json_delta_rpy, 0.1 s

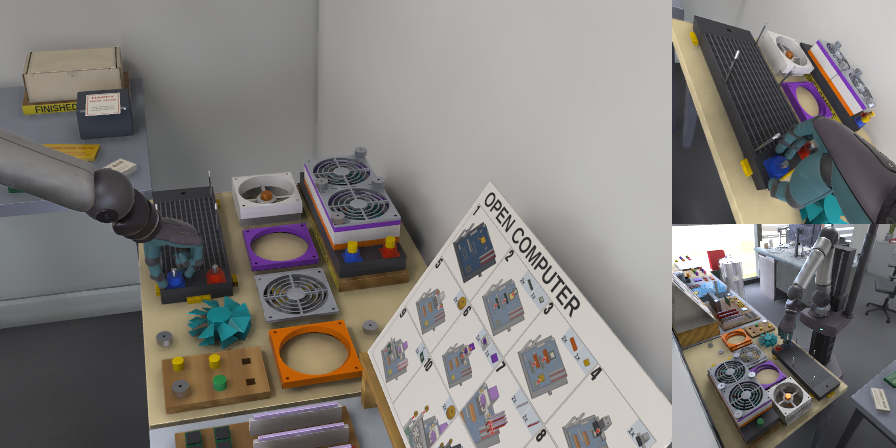R 460 82 47, -1 -1 -100, 91 42 -1, 33, tips 14 23 124, 24 71 125, 6 71 126, -10 40 66, -22 39 59. Base. Camera 245 -1001 848, 36 76 -54, 91 -41 2

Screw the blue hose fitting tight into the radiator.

{"arm": {"position": {"x": -0.1, "y": -0.3, "z": 0.6}, "rotation": {"roll": 0.0, "pitch": 0.0, "yaw": 8.6}}}
